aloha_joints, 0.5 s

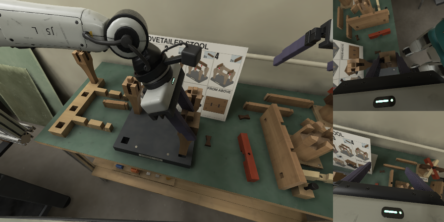R joints 69 69 -43 118 -112 95 47, 513 -362 311, 57 -7 -82, -13 -99 0, 128. L joints 103 27 -100 111 -68 54 -24, 359 -57 217, -11 -49 -86, -98 21 0, 48. Torso joints 371. Base. Head 2 52. Camera 145 2 553, 62 2 -79, 3 -100 0
[1.803, 0.467, -1.743, 1.942, -1.193, 0.942, -0.416, 0.37, 1.205, 1.199, -0.757, 2.057, -1.954, 1.654, 0.822, 1.00, 0.371, 0.000, 0.000, 0.000, 0.033, 0.905]

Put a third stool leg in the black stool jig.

[1.782, 0.465, -1.760, 1.946, -1.221, 0.922, -0.412, 0.30, 1.205, 1.200, -0.757, 2.058, -1.954, 1.654, 0.822, 1.00, 0.371, 0.000, 0.000, 0.000, 0.034, 0.905]
